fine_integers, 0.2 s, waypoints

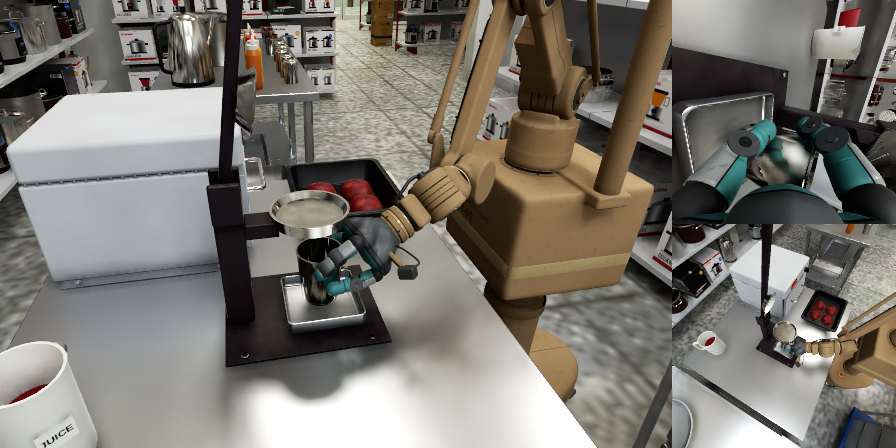R 624 367 90, 86 20 -46, 50 -40 77, 60, tips 0 -21 124, 23 13 123, -64 37 120. Camera 736 969 539, -17 -85 -50, -98 20 0
62377,36655,8972,19153,14138,13286,6011,0,-2091,12354,2271,1311,12343,-6429,3712,11983

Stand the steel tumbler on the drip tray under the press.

62921,36759,8133,19138,14141,13294,4540,0,-1842,12251,2069,1168,12200,-5954,3384,12168
